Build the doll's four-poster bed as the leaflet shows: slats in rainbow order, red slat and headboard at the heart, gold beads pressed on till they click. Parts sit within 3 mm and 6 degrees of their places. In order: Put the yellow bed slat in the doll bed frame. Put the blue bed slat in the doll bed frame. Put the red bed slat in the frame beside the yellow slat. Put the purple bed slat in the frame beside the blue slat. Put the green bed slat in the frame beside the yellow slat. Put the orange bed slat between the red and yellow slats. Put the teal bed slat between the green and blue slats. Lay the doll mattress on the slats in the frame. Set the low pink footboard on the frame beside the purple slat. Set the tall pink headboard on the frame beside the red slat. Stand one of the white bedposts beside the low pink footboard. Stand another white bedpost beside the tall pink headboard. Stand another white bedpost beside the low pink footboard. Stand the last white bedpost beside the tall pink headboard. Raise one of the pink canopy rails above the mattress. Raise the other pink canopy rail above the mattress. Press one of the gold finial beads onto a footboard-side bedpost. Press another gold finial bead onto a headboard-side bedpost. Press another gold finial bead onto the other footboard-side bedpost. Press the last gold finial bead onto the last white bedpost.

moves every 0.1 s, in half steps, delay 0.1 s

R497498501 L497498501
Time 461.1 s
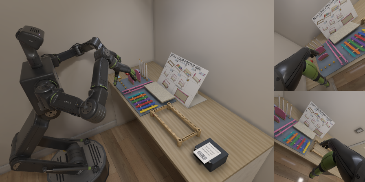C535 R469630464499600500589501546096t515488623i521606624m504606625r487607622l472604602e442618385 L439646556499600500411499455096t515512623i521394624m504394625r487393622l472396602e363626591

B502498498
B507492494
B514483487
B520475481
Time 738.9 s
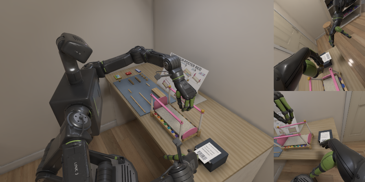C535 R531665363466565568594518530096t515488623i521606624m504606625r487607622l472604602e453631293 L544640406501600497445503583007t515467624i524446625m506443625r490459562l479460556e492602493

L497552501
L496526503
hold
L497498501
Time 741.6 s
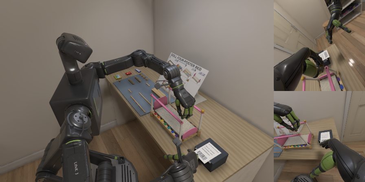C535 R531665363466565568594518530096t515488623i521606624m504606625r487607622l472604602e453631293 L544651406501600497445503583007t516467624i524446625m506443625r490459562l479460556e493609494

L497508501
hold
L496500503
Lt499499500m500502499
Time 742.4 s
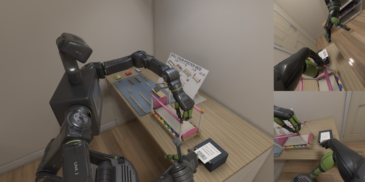C535 R531665363466565568594518530096t515488623i521606624m504606625r487607622l472604602e453631293 L543654406502600497445503583007t516467624i524446625m507443625r490459562l479460556e493610494

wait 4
L496500503
L496502503499502502500
L497504501
L497504501500500500500t500497499
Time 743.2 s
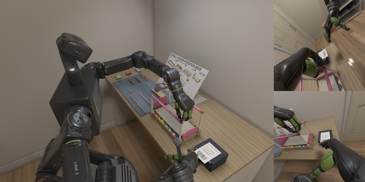C535 R531665363466565568594518530096t515488623i521606624m504606625r487607622l472604602e453631293 L543654406501600497445503584007t516467624i524446625m507443625r490459562l479460556e493611494

L497506501
L498506504
hold
hold
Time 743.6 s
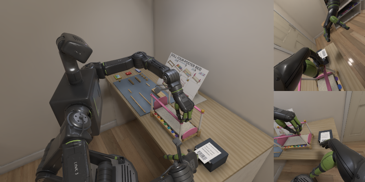C535 R531665363466565568594518530096t515488623i521606624m504606625r487607622l472604602e453631293 L543656406501600497445503584007t516467624i524446625m507443625r490459562l479460556e493612494

L497498501
hold
Lt500497499i499501500m499503499
L497502501t500495499i499502500r500500498l500500499
L496506503l500499498
L496508503t500493498i500503499m500504498r500500497
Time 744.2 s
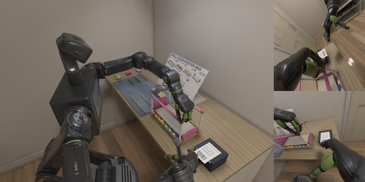C535 R531665363466565568594518530096t515488623i521606624m504606625r487607622l472604602e453631293 L543657406501600497445503584006t516466624i523447625m506444625r490459562l478460556e494612494

L498510504t500492498i499503499m500505498r500500497l501499498
L497514505t499494499i500502499m500504499r500499498l501499498
L497516505
L495520504r500499500l500501500
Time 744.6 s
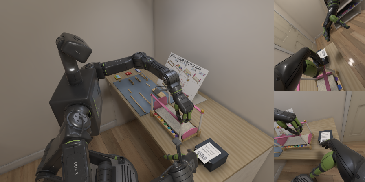C535 R531664363466565568594518530096t515488623i521606624m504606625r487607622l472604602e453631293 L543657406501600497445504584005t516466624i523447625m506444625r490459559l479459553e494613494

L495524504r500500501l500501501
hold
Lt500494498m500503499
L498514504r500500501l500500501
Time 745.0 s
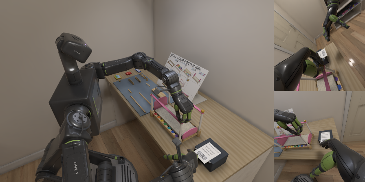C535 R530665363466565568594518530096t515488623i521606624m504606625r487607622l472604602e454631293 L543658406502600496445504583005t516466624i524448625m506443625r490458559l478460554e493613494

L499508502
L499500502
L497494501e500490496
L497490501
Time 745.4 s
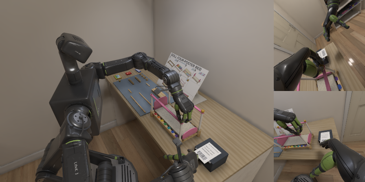C535 R531665363466565568594518530096t515488623i521606624m504606625r487607622l472604602e454631293 L543657406501600497445503584005t516466624i524447625m506443625r490458560l478460555e494613494

L497484501
Lm500504498
hold
hold
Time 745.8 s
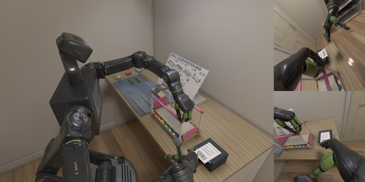C535 R531665363466565568594518530096t515488623i521606624m504606625r487607622l472604602e453630293 L543655406501600497445503584005t516466624i524447625m506443625r490458560l478460555e493611494

hold
Lt500493498i499503499m500505498
hold
Lt500491498i499504499m500506498r500500498l501500499
Lt501490497m500507497l500499498
Lt501488496i499505498r500499497
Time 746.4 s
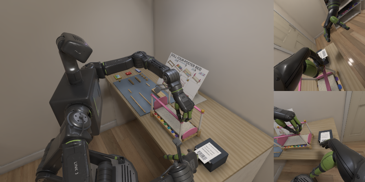C535 R531665363466565568594518530096t515488623i521606624m504606625r487607622l472604602e453630293 L543655406501600497445503584005t516466624i524448625m506443625r490458560l478460555e493611494

Lt501487496i498506498m499509496l500499498
hold
hold
Lr499499499l500500499
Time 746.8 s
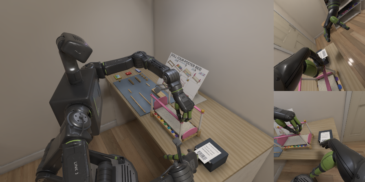C535 R531665363466565568594518530096t515488623i521606624m504606625r487607622l472604602e453630293 L543655406501600497445503584004t516465624i523449625m506444626r490458557l478459552e493611494

hold
hold
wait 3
L498504504t500491497i499503498m500507496r500500499
L498508504t500494498i500502499m500505497
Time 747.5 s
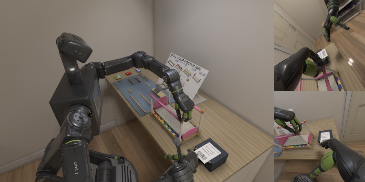C535 R531665363466565568594518530096t515488623i521606624m504606625r487607622l472604602e453630293 L543655406501600497445503584004t516465624i523449625m506444626r489457556l478459551e493611494

L498506504t500498500i500501500m500502500r500500499
Lt500501500i500499500m500499500r500500501
Lt500503500i500497500m500497500
Lt500504500i500495500m500494500
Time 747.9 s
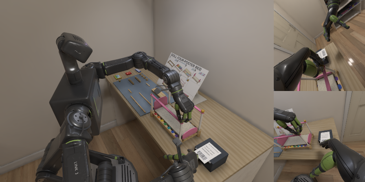C535 R531665363466565568594518530096t515488623i521606624m504606625r487607622l472604602e453630293 L543657406501600497445503584006t515467624i523448625m506443626r490457556l478459551e493612494

Lt500509500i501487501m500489500r500501502l501501504
Lt500506500i500488500m500492500r500503504l500501503
Lt500502500r500501503l501502506
Li500497500r500503504l500500503
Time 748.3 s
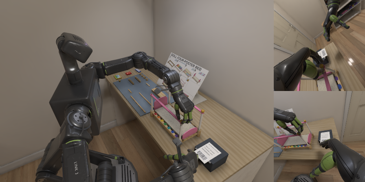C535 R531665363466565568594518530096t515488623i521606624m504606625r487607622l472604602e453630293 L543657406501600497445503584023t515474624i524437625m506434626r490458559l478460554e493612494

Lr500502503l500500503
Lm501501499r500502503l500500502
Lm501501500
Lr500500502
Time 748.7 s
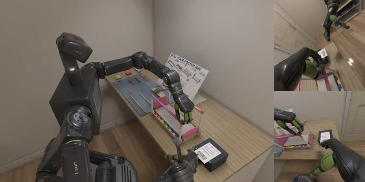C535 R531665363466565568594518530096t515488623i521606624m504606625r487607622l472604602e453630293 L543657406501600497445503584024t515473624i524434625m506434625r490461564l478460558e493612494

Lr500499501l501500501
Lr500499501
L496494503r500499501
L496474503r500499501
L498450504
L495426504
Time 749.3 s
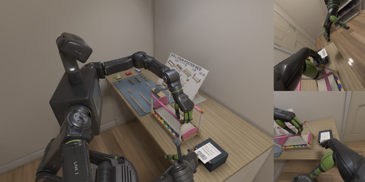C535 R531665363466565568594518530096t515488623i521606624m504606625r487607622l472604602e453630293 L543655406501600497445503584024t515473624i524434625m507434626r490460565l479460559e493611494

L491416513e490454502
L476436541500496500500e483464536
L459468573500492500500e473480572
L450496589500492500500
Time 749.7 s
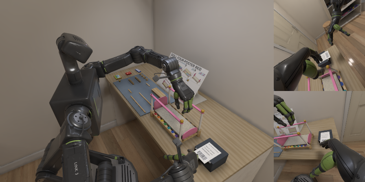C535 R531665362466565568594518530096t515488623i521606624m504606625r487607622l472604602e453630293 L541640410501600497444503583024t515473624i524434625m507434626r490460566l479460559e491603497

L448514593499492502500
L446518592499492502500
L446520592500492500500
L446520592500490500500e440512583
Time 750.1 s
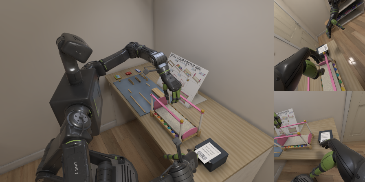C535 R531664363466565568594518530096t515488623i521606624m504606625r487607622l472604602e453631293 L530641430502600497439503579024t515473624i524434625m507434626r490460566l479460559e482604518

L448522593500490500500e432512580
L447520594499492502500e425516576
L447522594501492503500
L446520592502492501500
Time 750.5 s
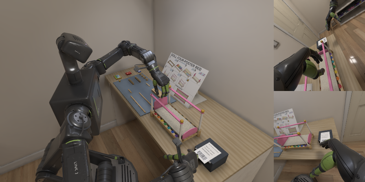C535 R531665363466565568594518530096t515488623i521606624m504606625r487607622l472604602e453631293 L519646450502600496433504574024t515473624i524434625m507434626r490460566l479460559e467607537

L446520592500492500500
L447520594500492500500
L448520593501492503500
L448520593501492503500
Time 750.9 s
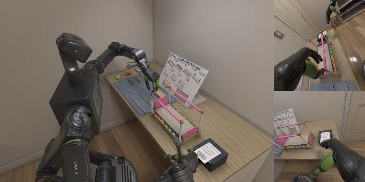C535 R531665363466565568594518530096t515488623i521606624m504606625r487607622l472604602e453631293 L508651470503600497429504570024t515473624i524434625m507434626r490460566l479460559e446613550

L448520593502492501500
L446520592500492500500
L446520592500492500500
L448520593502490501500
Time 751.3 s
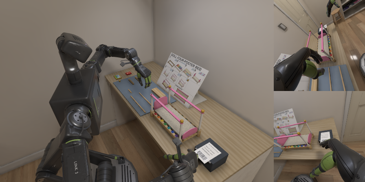C535 R531665363466565568594518530096t515488623i521606624m504606625r487607622l472604602e454631293 L496656491503600497424504565024t515473624i524434625m507434626r490460566l479460559e420619556

L449520591501490503500
L449520591499492502500e402520479
L449522591500492500500e409522474
L449520591502492501500e419518473
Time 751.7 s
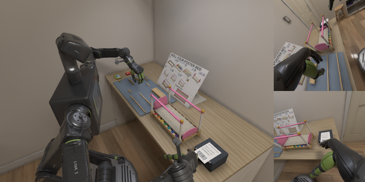C535 R531664363466565568594518530096t515488623i521606624m504606625r487607622l472604602e454631293 L485660511503600497420504560024t515473624i524434625m507434626r490460566l479460559e396623554

L448520593502492501500e427514470
L449522591502492501500e436514471
L449520591502490501500e447512472
L449520591499490502500e457512475
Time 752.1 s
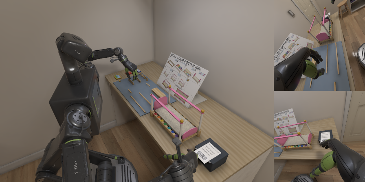C535 R530664363466565568594518530096t515488623i521606624m504606625r487607622l472604602e454631293 L474665531504600497416505555024t515473624i524434625m507434626r490460566l479460559e380626547

L449522591499492502500e470514479
L449522591502492501500
L449520591502492501500
L449520591502492501500
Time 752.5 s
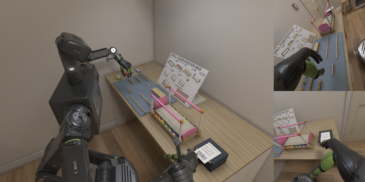C535 R530664363466565568594518530096t515488623i521606624m504606625r487607622l472604602e454630293 L462670551504600497413505549024t515473624i524434625m507434626r490460566l479460559e372629542

L450520589501492503500
L449520591499490502500
L452522590500490500500e509510505
L455532585502490501500e512514507
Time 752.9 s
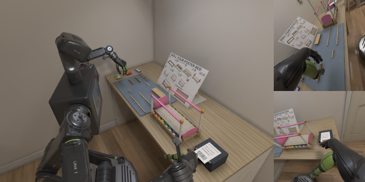C535 R530664363466565568594518530096t515488623i521606624m504606625r487607622l472604602e454630293 L451675572504600497410505543024t515473624i524434625m507434626r490460566l479460559e371630541

L458546575502492501500
L467562557502494501500
L480572537
L492566519
